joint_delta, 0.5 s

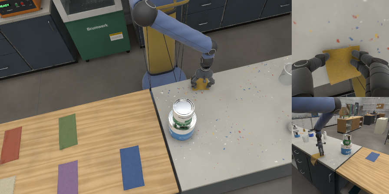R joints 92 4 -126 89 -55 2 -71, 719 89 23, 0 -1 -100, -41 -91 0, 63, tips 0 -44 176, 15 42 178, -15 42 178. Torso joints 931. Camera 1514 -382 1210, -56 5 -83, 22 97 -9

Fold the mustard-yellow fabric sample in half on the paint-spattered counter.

R497509504559500467536503t500500500i500502501m500503501 T499
